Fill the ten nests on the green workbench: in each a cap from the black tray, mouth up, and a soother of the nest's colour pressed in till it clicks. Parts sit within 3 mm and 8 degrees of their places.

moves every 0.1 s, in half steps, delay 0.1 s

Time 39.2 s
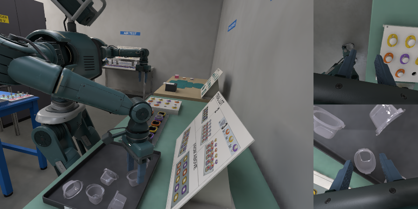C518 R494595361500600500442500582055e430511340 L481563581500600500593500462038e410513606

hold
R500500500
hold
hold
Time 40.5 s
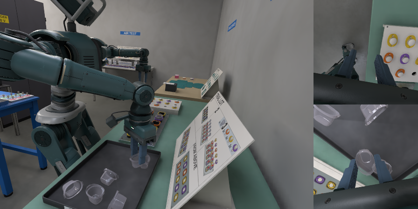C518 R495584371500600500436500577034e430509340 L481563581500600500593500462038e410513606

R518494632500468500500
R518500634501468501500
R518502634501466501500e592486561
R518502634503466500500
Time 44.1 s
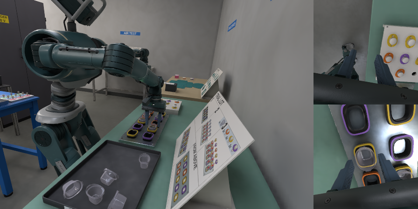C518 R506589446500600501403500524050e477510383 L481563581500600500593500462038e410513606

R494462432499490501504
R491476401499486501500
R489488384500484500500
R489496376500484500500e432494412
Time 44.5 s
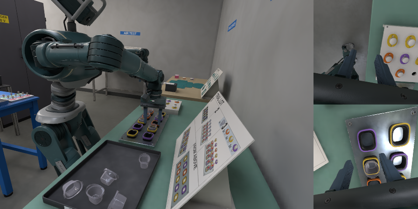C518 R505582434500600500402500518054e471506372 L481563581500600500593500462038e410513606

R489498376499482501500e431494422 Le500502500
R489500376499482501500
R487502377499482501500
R489502381499484501500
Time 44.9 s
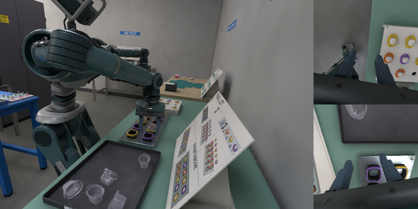C518 R502582404500600501400500504054e455505354 L481563581500600500593500462038e410513606

R490506388499484501500
R491512412497488500500
R493516442497494500500
R497510472499498501500
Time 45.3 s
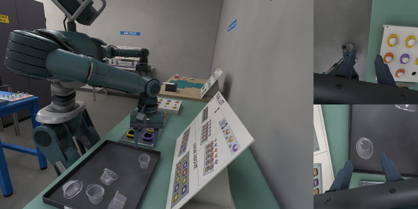C518 R499584383500600500400500493054e441508345 L481563581500600500593500462038e410513606

R500504492
hold
hold
hold
hold
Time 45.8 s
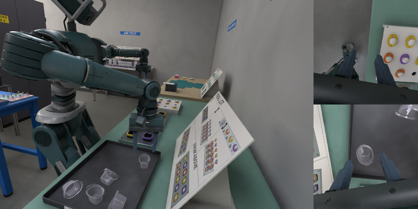C518 R499585381499600500400499493054e439509344 L481563581500600500593500462038e410513606

hold
R500500503
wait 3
R501522504
R503542506e517506508
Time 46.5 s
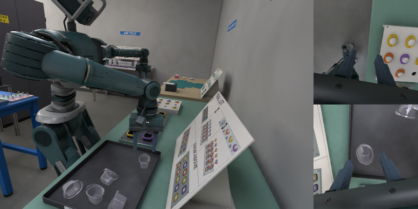C518 R499585381499600500400499493054e440508344 L481563581500600500593500462038e410513606

R501550504e517506508
R501540501501500499500
R499530501
R500518500
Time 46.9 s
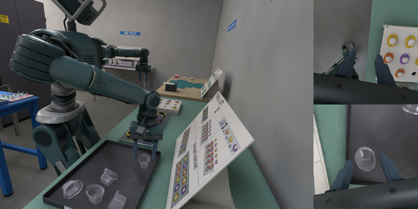C518 R500594382500600500400500493054e443510346 L481563581500600500593500462038e410513606

R501508499
R500504500
hold
R500500500500500500478
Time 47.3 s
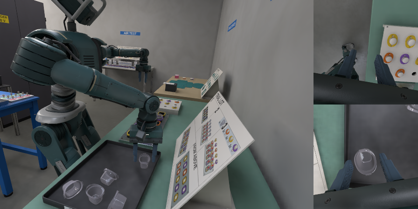C518 R500596382500600500400500493054e443511346 L481563581500600500593500462038e410513606

hold
hold
hold
hold
